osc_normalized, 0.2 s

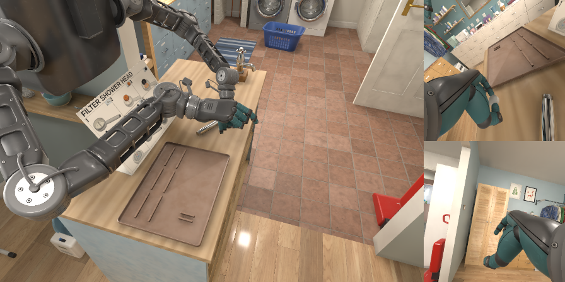R 573 0 326, 61 39 -69, 79 -20 58, 38, tips 15 10 124, 15 83 125, 6 44 74, -10 40 66. L 427 229 64, 1 -2 -100, -34 94 -2, 9, tips 18 -30 106, 18 -64 108, 6 -44 65, -10 -42 57. Base. Camera 696 -547 784, -27 67 -69, 93 38 0

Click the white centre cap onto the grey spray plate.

[0.000, 0.000, 0.000, 0.000, 0.000, 0.000, 0.21, 0.000, 0.000, 0.000, 0.000, 0.000, 0.000, 0.000, 0.000, 0.000, 0.000, 0.000, 0.000, -0.042, 0.279, 0.010, 0.000, 0.000, 0.000, 1.00, 0.000, 0.000, 0.000, 0.000, 0.000, 0.000, 0.000, 0.000, 0.000, 0.000, 0.000, 0.000, 0.000, 0.000, 0.000]
